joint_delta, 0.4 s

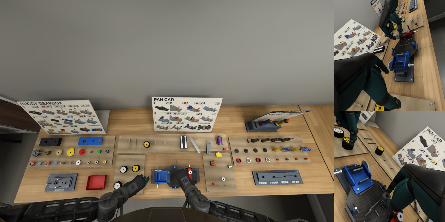R joints -22 47 -70 129 -41 -60 64, 111 -75 100, -1 -1 -100, 90 44 -1, 9, tips 15 28 124, 16 59 126, 7 44 63, -10 42 56. L joints -1 70 -91 135 -36 -39 58, 80 144 110, 0 0 -100, -57 82 0, 48, tips 15 -3 125, 15 -90 126, 6 -43 74, -10 -40 66. Torso joints 657. Base. Head 0 69. Camera 216 0 887, 36 0 -93, 0 -100 0

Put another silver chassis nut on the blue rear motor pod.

R552382483404540510426491t501510498i502490496m500500500r500500500 L500500500500500501500501t500500500i500500500m500500500r500500500 E499500
